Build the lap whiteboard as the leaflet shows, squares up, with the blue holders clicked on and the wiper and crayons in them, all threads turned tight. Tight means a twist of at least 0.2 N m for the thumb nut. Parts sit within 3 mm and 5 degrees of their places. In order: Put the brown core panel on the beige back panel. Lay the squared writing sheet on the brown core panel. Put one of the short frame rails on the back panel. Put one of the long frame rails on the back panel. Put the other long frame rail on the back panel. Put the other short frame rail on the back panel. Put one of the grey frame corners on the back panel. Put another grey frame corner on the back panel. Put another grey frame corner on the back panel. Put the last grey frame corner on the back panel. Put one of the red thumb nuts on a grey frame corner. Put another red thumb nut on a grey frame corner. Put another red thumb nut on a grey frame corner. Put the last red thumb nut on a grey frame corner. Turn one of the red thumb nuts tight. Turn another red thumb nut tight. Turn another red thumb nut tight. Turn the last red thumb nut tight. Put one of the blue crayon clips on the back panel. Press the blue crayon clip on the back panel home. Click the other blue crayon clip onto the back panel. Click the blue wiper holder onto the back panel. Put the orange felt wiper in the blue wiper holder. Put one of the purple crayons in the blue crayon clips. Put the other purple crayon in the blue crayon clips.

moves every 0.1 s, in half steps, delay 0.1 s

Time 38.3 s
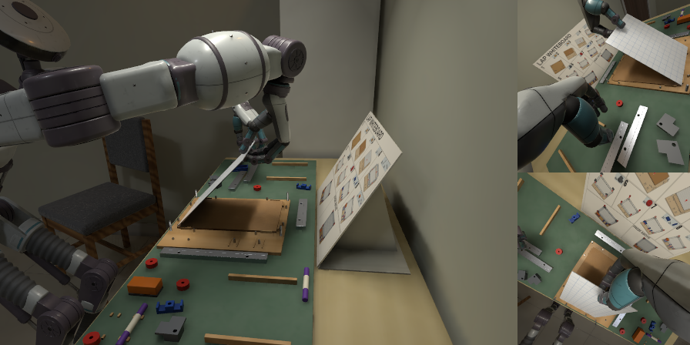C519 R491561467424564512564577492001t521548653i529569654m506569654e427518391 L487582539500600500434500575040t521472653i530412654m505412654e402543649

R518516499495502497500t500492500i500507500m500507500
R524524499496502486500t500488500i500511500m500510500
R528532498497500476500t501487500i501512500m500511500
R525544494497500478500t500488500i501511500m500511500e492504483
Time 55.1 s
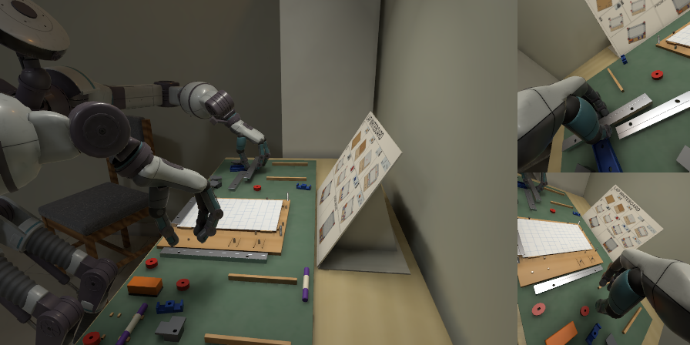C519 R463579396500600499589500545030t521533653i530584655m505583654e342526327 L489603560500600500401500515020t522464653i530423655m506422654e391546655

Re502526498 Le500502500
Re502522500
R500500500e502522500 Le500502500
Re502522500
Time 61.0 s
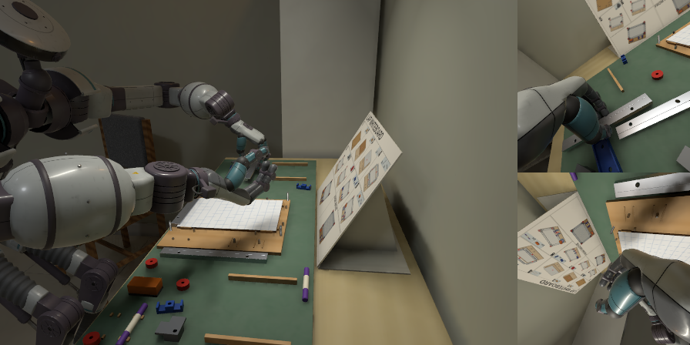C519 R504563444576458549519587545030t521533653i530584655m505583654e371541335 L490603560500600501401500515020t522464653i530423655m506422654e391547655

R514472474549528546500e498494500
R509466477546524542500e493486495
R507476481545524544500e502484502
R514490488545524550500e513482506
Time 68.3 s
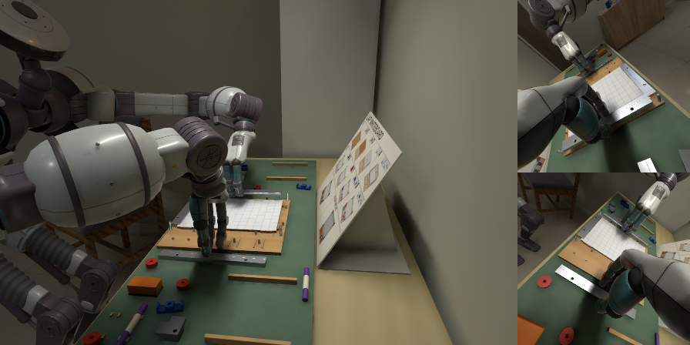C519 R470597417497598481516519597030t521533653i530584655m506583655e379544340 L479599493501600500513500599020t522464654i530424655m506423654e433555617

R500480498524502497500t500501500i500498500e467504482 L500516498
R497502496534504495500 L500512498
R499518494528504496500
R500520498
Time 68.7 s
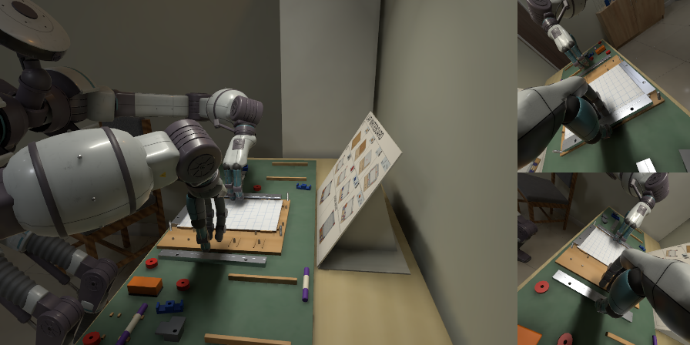C519 R470595417500600499518501598028t521534653i530582655m506582655e373547337 L479602493500600501513499599020t521464654i530424655m506423654e433556616

R500514502
R500508502502500500500
L500502500
hold
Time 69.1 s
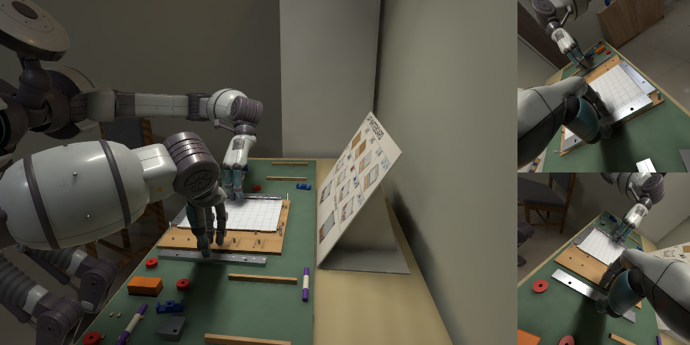C519 R470597417500600501518499598028t521534653i530582655m506582655e372548336 L479602493500600501513499599020t521464654i530424655m506423654e434556616

hold
hold
R500518500498500500500
R500536500
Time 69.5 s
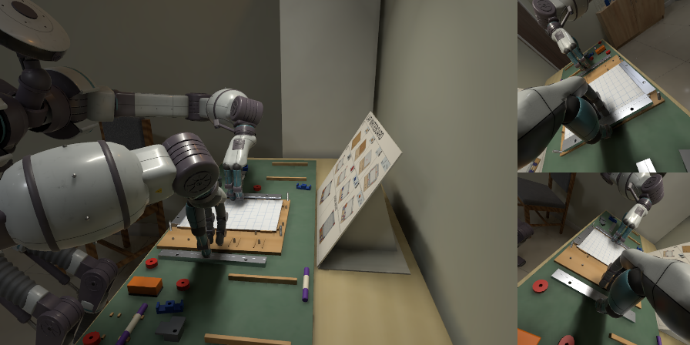C519 R470598417500600501518499598028t521534653i530582655m506582655e372549336 L479602493500600501513499599020t521464654i530424655m506423654e434556616

R500540502
R500530500
R500516500
hold
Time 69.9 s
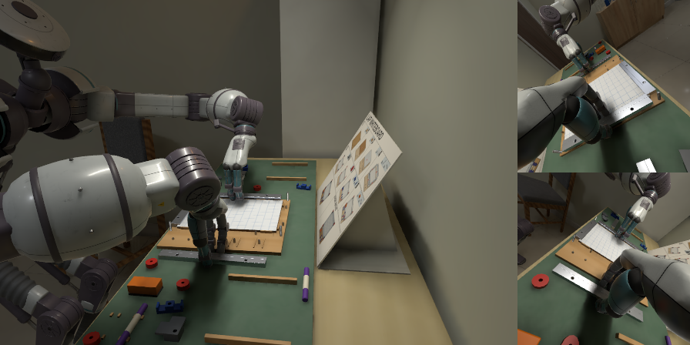C519 R470604417500600501518499598027t521534653i530582655m506581654e372551337 L479602493500600501513499599020t521464654i530424655m506423654e434556616

Rm499501500
hold
Rt500501500i500497500m499499501 Lt502491498i499506498m500502500
Rt500505500i500494500m500496501 Lt501497499i500502499m500501500
Lt500501500i500499500m500499500
Rt500505500i500493499m501500500
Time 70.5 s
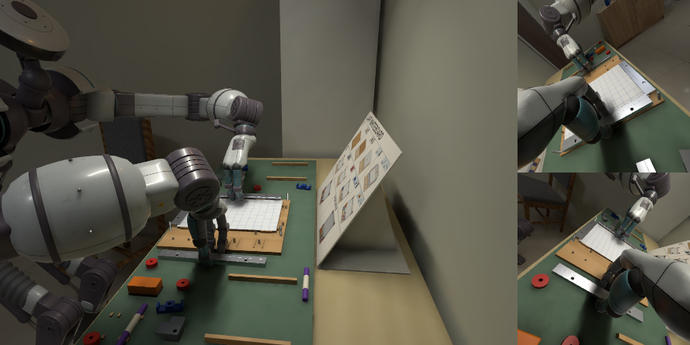C519 R470604418500600501518499598023t521536653i530580655m506579655e372551337 L479602493500600501513499599022t521465654i530424655m506422655e433556616

Rt500499500i500491499 Li500499500m500499500
Rt500502499i500496499m500498499 Lt500501500i500498500m500498500
Rt501505498i499495498m500496499 Lt500503500i500496500m500497500
Rt501511497i499493497m500495499 Lt500504500i500491500m500495500
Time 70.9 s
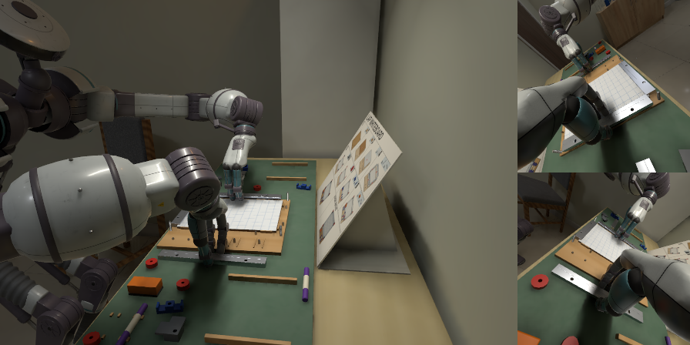C519 R470604418500600501518499598022t521535653i530578656m506578654e372551337 L479602493500600501513499599024t521467654i530423655m506421654e433556616

Rt501513497i499491497 L502500500t500502499i500490500
L500486500t500500499
L500466502500502500500i500495500
L500442512500514500500t500499500i500501500
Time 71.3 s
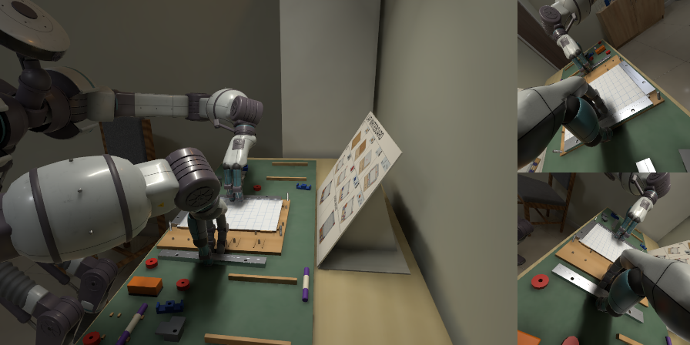C519 R470604418500600501518499598020t521537653i530578655m506578655e372551337 L479600493500600501513499599034t521469653i530413654m506416654e434555616

L500432526500530500500i500503500
R500502498 L499448549502552500500i500504500e507480495
R500496498 L497476563502568500500e509488491
R502490498 L498492555500560502500e508496489
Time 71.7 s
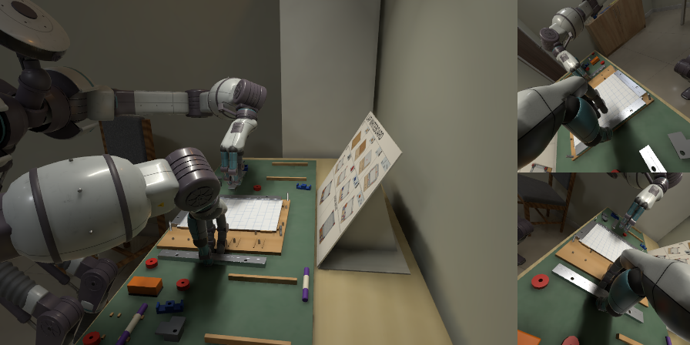C519 R470604417500600501518499598020t521537653i529578655m506578655e372551337 L479589500501600501539499592032t521468653i530416654m506416654e435552616

R502484500 L499496536500540502500
R500488500 L499500518502520502500
R498494500 L501500506
hold
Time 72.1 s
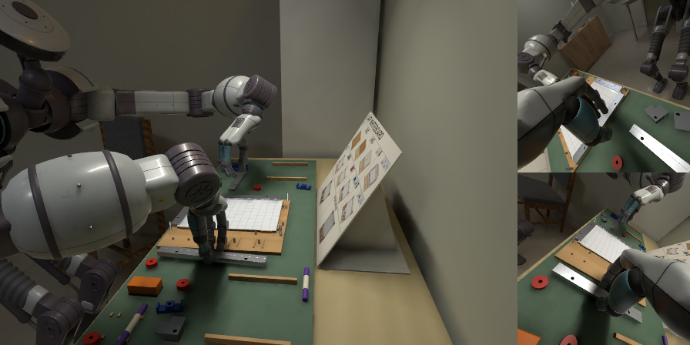C519 R470602417500600500518500598020t521537653i529577655m506578655e372550337 L478589507501600500561499579031t521468653i530416654m506416654e435552614

hold
hold
Rm500495498
Lt500504501i499493502m500504497
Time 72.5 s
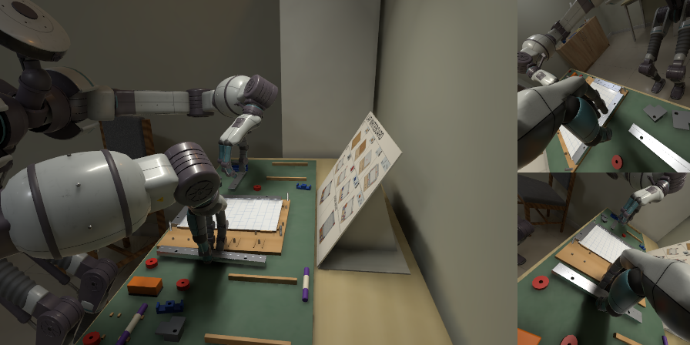C519 R470602417500600500518500598020t521537653i529577655m506578655e372550337 L479588507501600501561499580031t521468653i530416654m506416654e436552614

Lt500518503i497478503m501519483
Lt500531502i494464501m501526464
Lt501536499i493464497m502523450
Lt500530496i494476495m501511458
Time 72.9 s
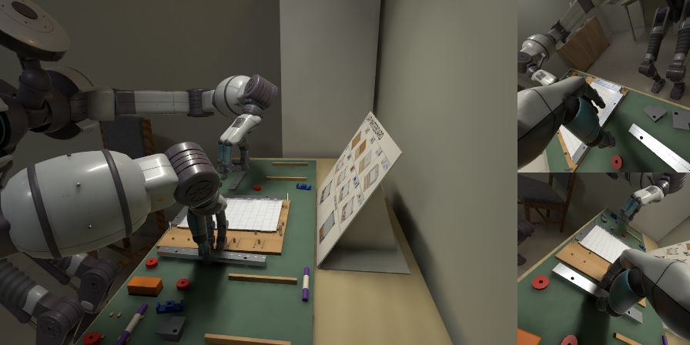C519 R470602417500600500518500598020t521537653i529577655m506577654e372550337 L479588507501600501561499580064t521496656i525382656m507443619e436551614

Lt500518496m501503475
hold
hold
hold
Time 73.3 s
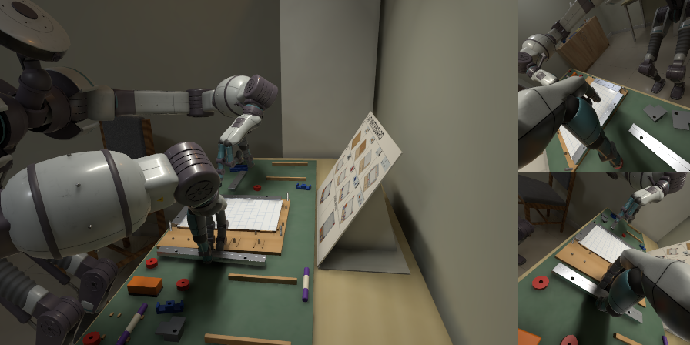C519 R470602417500600500518500598020t521537653i529577655m506577654e372550337 L479588507501600501561499580085t521514652i521371653m508446594e436551614

R500496500e498492498 L499502508500508500500t500497501i500509502m500500499
R500490500e502488500 L498504516500518500500t500494502i500512502
R500480500 L498506527500530500500t500491501i500514501
R501472504 L499508536500538502500t500489501i500512500
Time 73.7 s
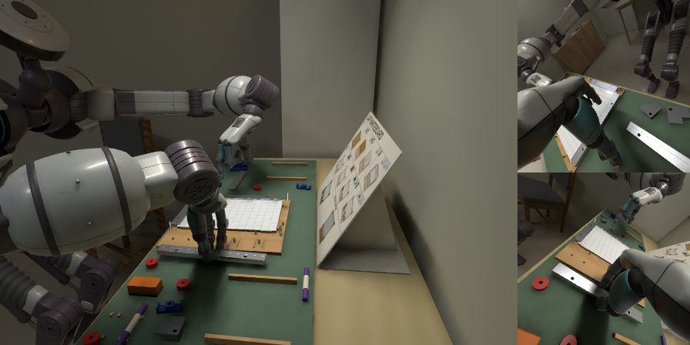C519 R470600417500600500518500598020t521537653i529577655m506577654e372549336 L478589510501600500570499572074t521508653i522383655m508446593e436552614

R503462524 L499508547500548502500t500489500i500511500
R507460550500498498500 L497510553500556502500t500490500i500510498e508500487
R512474583 L498512557501562504500t500490500i500511492e508490489
R517490605497496496500t500511497 L498512559503564504500t500490499i501510486e509464493
